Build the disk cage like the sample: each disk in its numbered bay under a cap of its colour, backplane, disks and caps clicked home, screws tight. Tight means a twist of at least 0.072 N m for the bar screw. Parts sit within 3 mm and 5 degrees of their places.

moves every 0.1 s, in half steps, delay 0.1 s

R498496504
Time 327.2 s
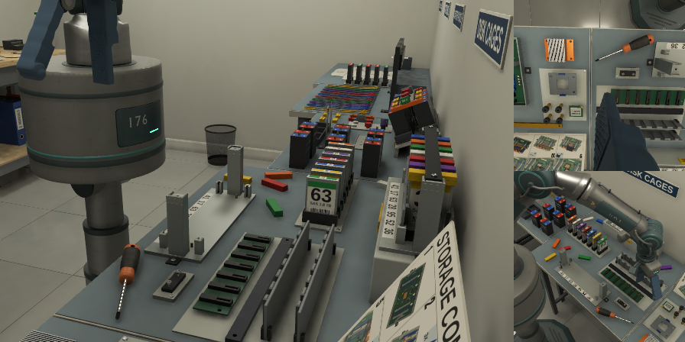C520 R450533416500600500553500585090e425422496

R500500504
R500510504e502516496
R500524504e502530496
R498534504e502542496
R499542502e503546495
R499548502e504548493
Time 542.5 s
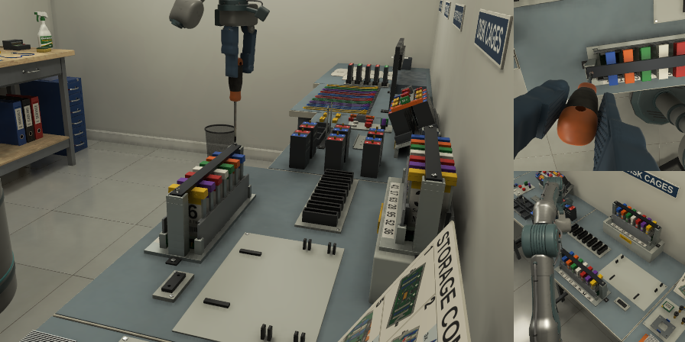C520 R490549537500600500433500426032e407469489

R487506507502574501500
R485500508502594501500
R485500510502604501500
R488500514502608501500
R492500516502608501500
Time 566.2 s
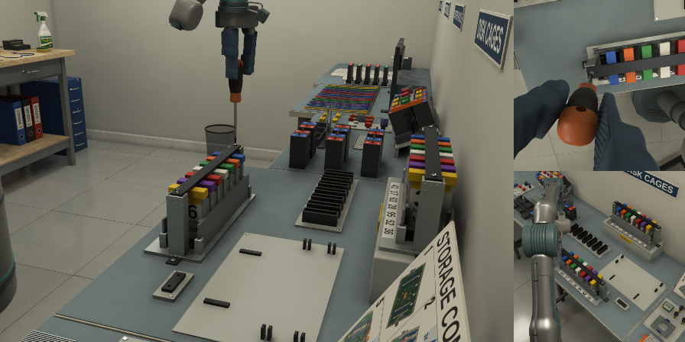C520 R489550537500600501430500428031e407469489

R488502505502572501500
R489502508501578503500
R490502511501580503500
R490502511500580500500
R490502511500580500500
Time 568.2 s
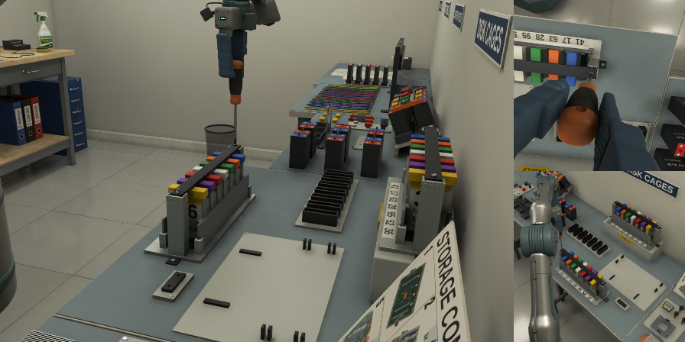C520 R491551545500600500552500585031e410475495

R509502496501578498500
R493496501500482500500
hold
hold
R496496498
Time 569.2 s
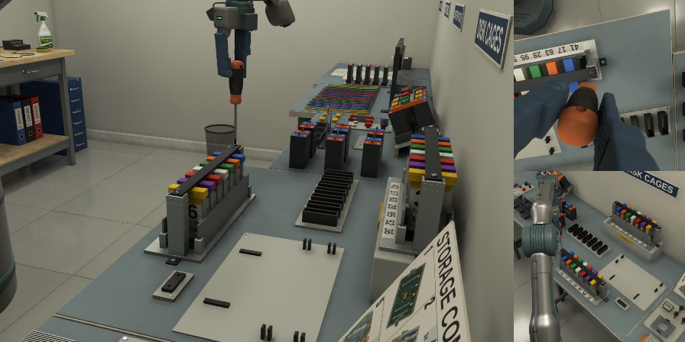C520 R492551545500600499571501570031e411476495

R496488498
R496484498
R496486498500498500500
R494488490500490500500
R491492479500476500500
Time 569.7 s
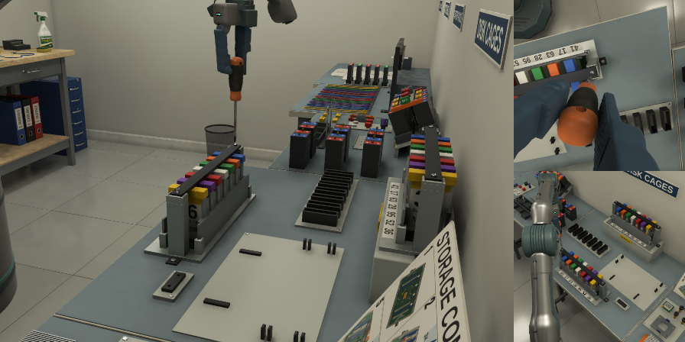C520 R492549545499600499573501568031e411476495

R486492461500452500500
R483492446500432500500
R480494435502420501500
R476496433502414501500
R477496432500412500500
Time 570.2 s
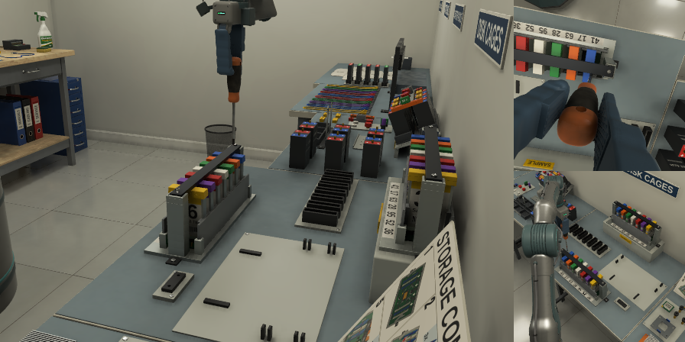C520 R489548534500600500532500595031e406468488

R477494432499412502500
R475494431499412502500
R475496431500412500500
R475496431500412500500
R476496429497412501500
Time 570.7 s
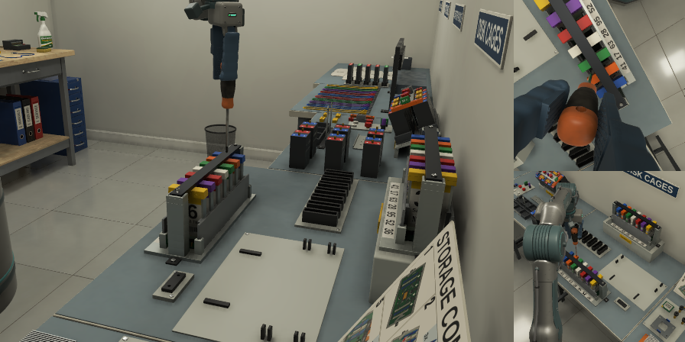C520 R483547516499600501451499587031e398459477

R476496429497410501500
R478494430500410500500
R476494429500412500500
R476496429498412499500
R476496429498412499500
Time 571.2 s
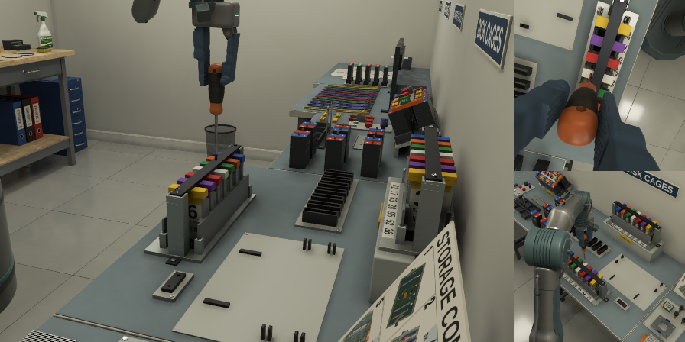C520 R478547496499600501402499521031e391453468

R477494427498412499500
R479494428500412500500
R479496428500412500500
R479496428498412499500
R478496430498412499500
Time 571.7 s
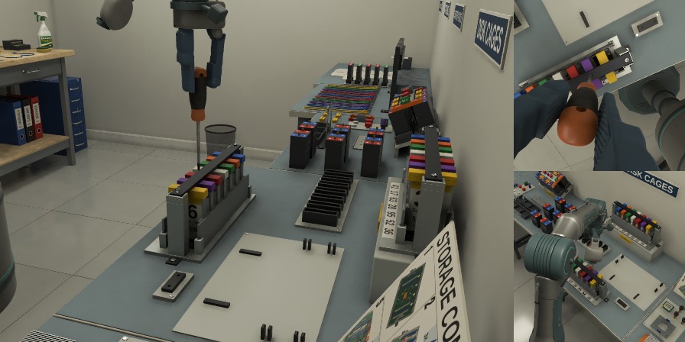C520 R473547477499600501419500442031e384449461

R480498435498418499500
R485500442498428499500
R487504460498450499500
R491504477499472497500
R493500492498488499500
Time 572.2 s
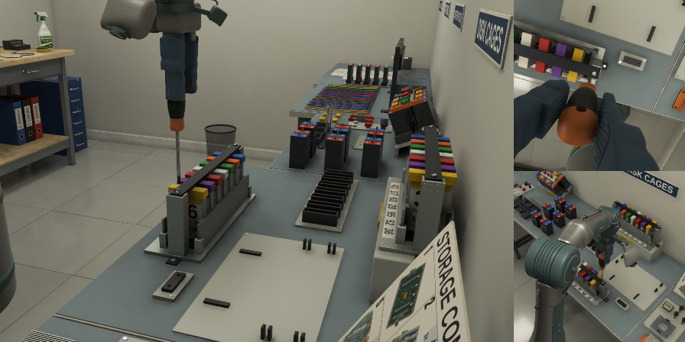C520 R468547461499600500474500403031e380447456

R496496498500496500500
R498496499
hold
R496498500500502500500
R495500502500512500500
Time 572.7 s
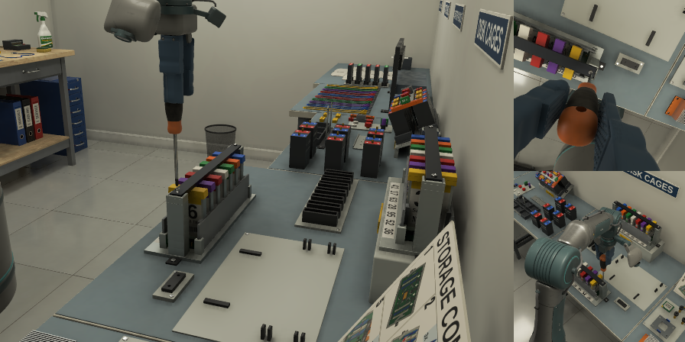C520 R468548460499600500480500402031e380447456

R495504502500522500500
R493508501500536500500
R489510499500554500500
R485506499501578498500
R481504501500598500500
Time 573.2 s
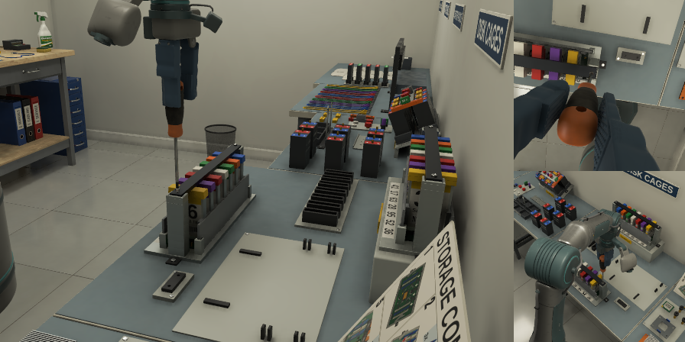C520 R467550460499600500453500412031e380446456

R484504505502606501500
R485504508502608501500
R487504511502608501500
R488504514500608500500
R492504516500608500500
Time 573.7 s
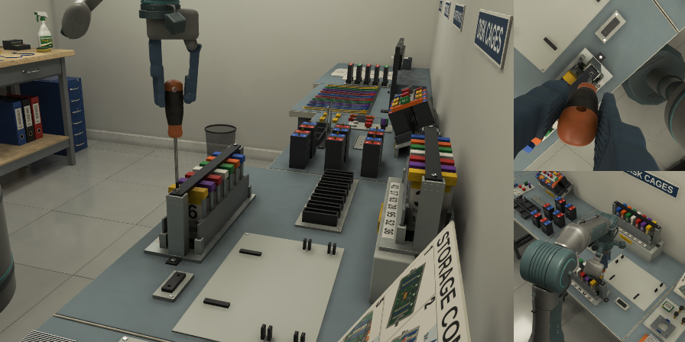C520 R463550462500600501401500489031e376445456

R496504516501608498500
R499504515503608499500
R502504514501610498500
R504504513501610498500
R507504513501608498500
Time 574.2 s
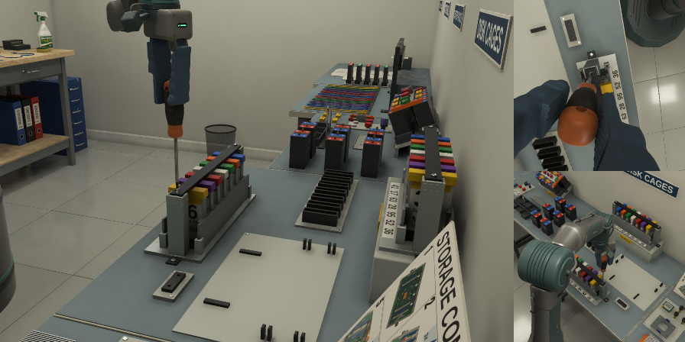C520 R463550466500600500440500580031e376445457

R511504508501608498500
R512504506501608498500
R512504504500608500500
R513504500498608499500
R513504498498608499500
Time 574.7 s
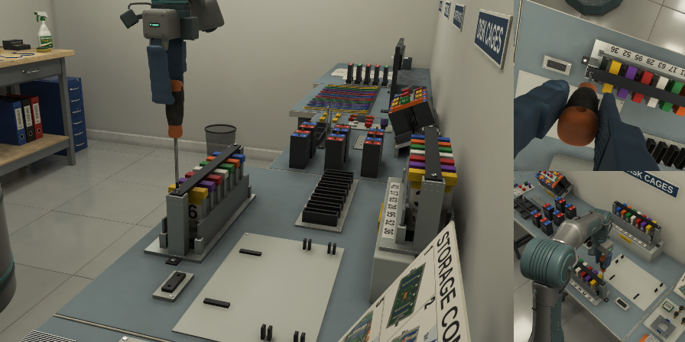C520 R467550469500600500537500593031e379447458

R510504494499608497500
R510504489501608498500
R509504487500608500500
R507504486500610500500
R503504486498610499500
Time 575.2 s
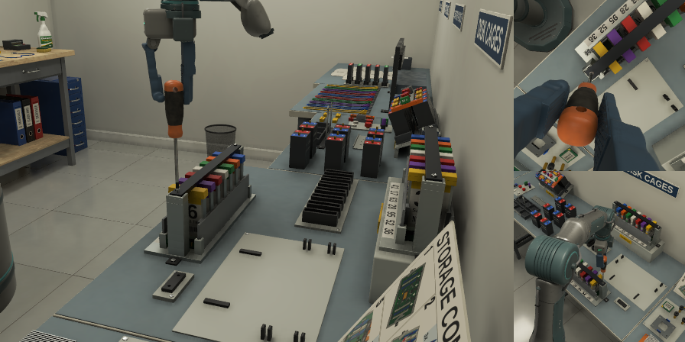C520 R471550467499600500598501517031e383448458

R499504484498608499500
R498504483500608500500
R493504483500608500500
R490504485500604500500
R489504490498584499500
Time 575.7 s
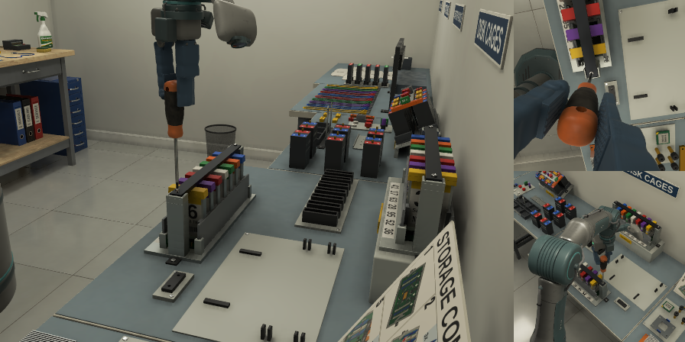C520 R471550463499600500566501425031e384448457

R492502494500554500500
R496496498500506500500
R500490504500460500500
R503490511500424500500
R502492513500402500500
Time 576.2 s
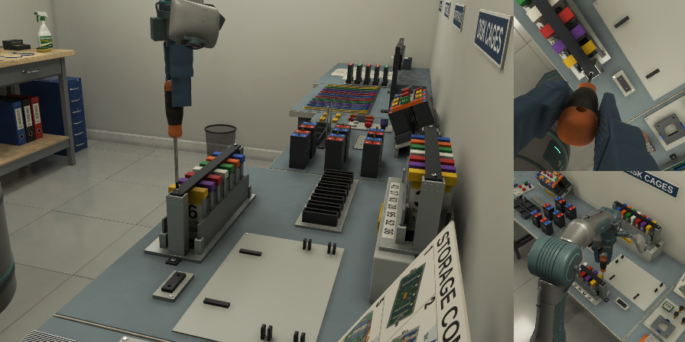C520 R471549462499600500542501409031e383448456

R500496513501396498500
R497496514501396498500
R494496515501394498500
R492496516501394498500
R486498513500394500500
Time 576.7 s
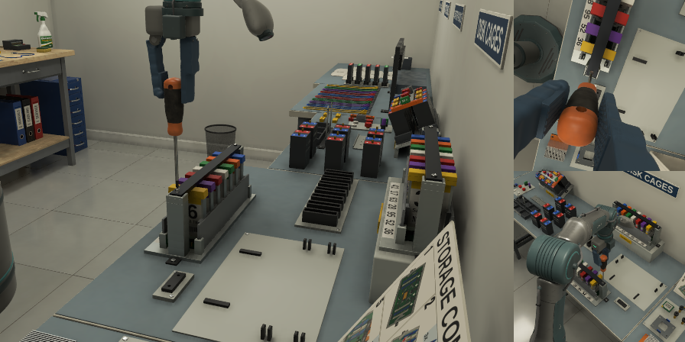C520 R471549466499600499599500483031e383448458

R484498510500394500500
R485496508500394500500
R483496507502394501500
R480498503502394501500
R480498499500394500500
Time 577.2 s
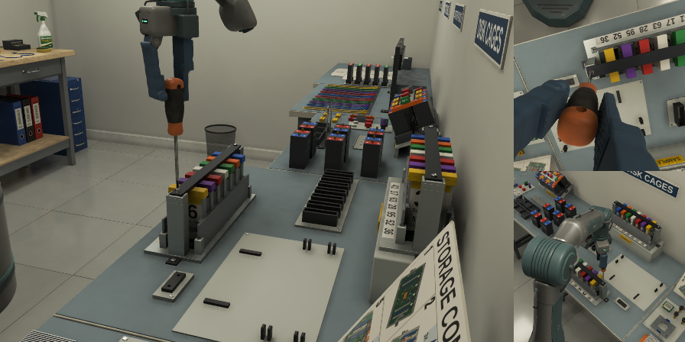C520 R468549469500600499567500574031e380447458

R480496494500394500500
R481496492500394500500
R485498490500394500500
R486498488499392502500
R490496485499392502500
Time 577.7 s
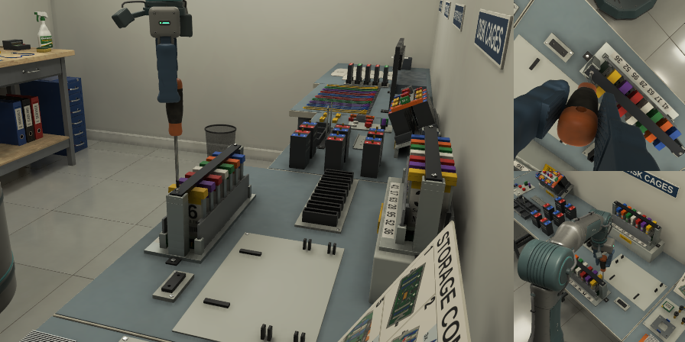C520 R464549468501600500473500596031e376445458

R490496484500394500500
R494498481500394500500
R498498483498394499500
R502498483498394499500
R503496486498398499500
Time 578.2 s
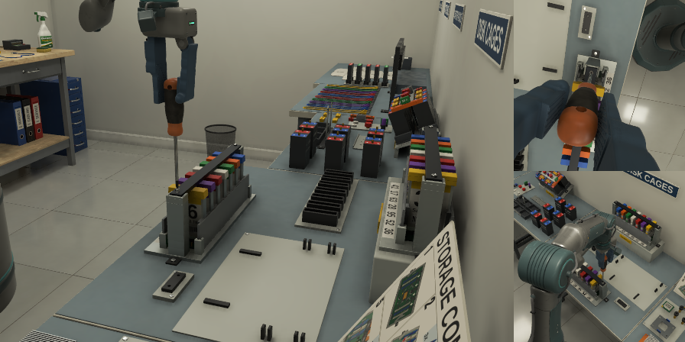C520 R463549464500600501404500528031e375445456

R504496488498418499500
R504496493498442499500
R500498496498470499500
hold
R496496500501498498500
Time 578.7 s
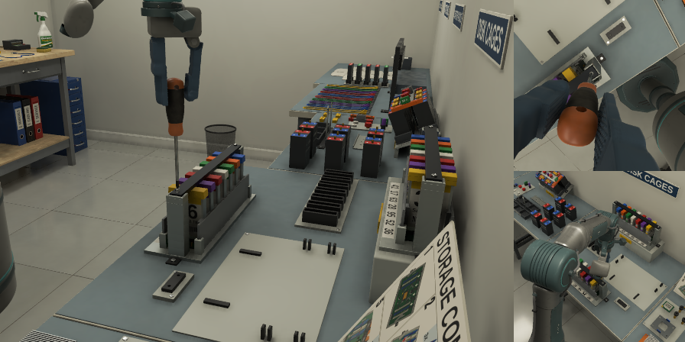C520 R464549461500600500407500463031e377446456

hold
hold
R496496503502510501500
R493496505502522501500
R493502505500534500500
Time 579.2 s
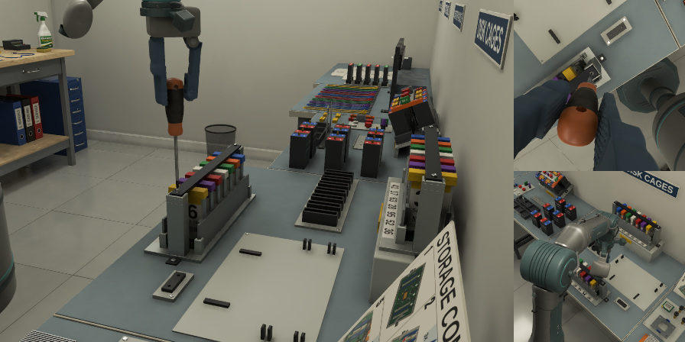C520 R464549461500600501406500465031e376445456

R492508507500550500500
R493508510502572501500
R494504512503592499500
R494504515503604499500
R497504514503606499500
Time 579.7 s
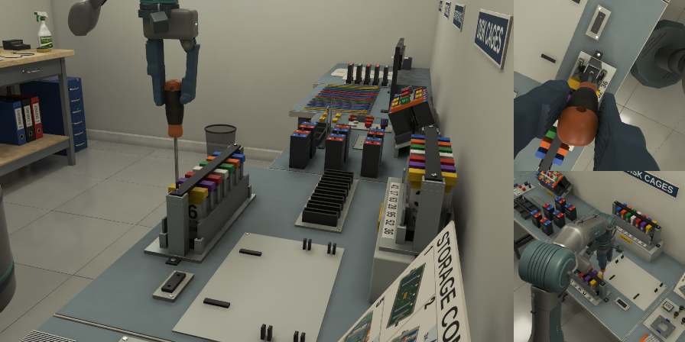C520 R463550464500600500402500522031e376445456

R502504514503604499500
R504504513503604499500
R507504513503606499500
R508504511503606499500
R510504507501604498500
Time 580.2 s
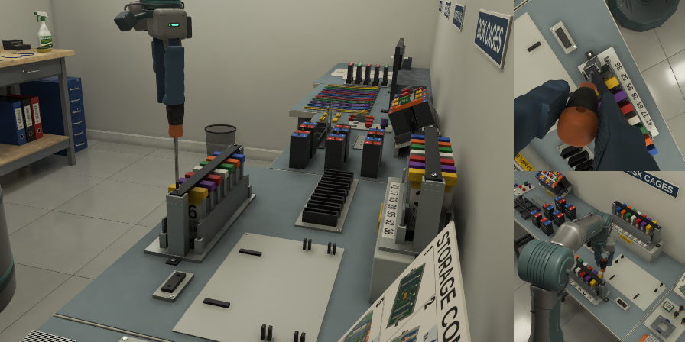C520 R464550468501600500465500594031e377446458

R511504506501604498500
R512504502501606498500
R512504499501606498500
R512504495501604498500
R511504492501604498500
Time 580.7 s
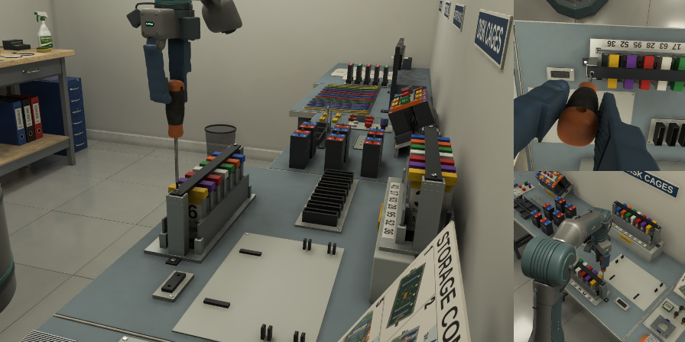C520 R468550469500600498560501580031e380447459

R510504489501604498500
R508504489501606498500
R505504487499606497500
R503504486499604497500
R499504484501604498500
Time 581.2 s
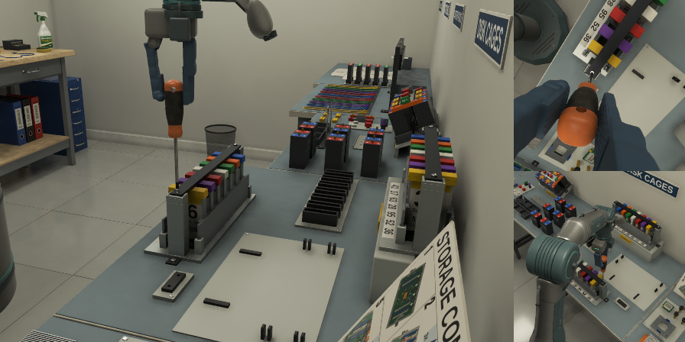C520 R471550466499600498600501494031e384448458

R498504483501606498500
R493504483500606500500
R490504484500602500500
R490504488500584500500
R490502493498556499500
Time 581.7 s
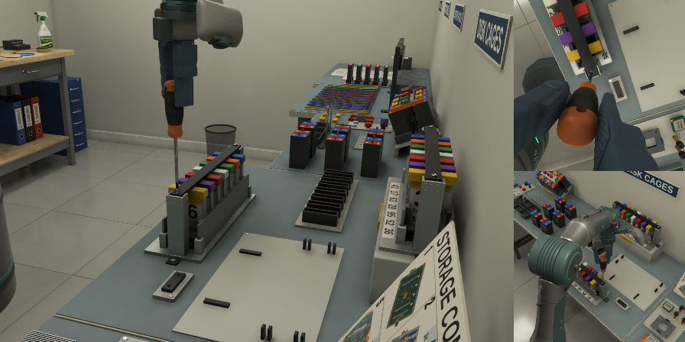C520 R471550462498600500551501414031e384448457

R496494500498508499500
R501488503500464500500
R503488508500428500500
R502494513500404500500
R499496515501396498500
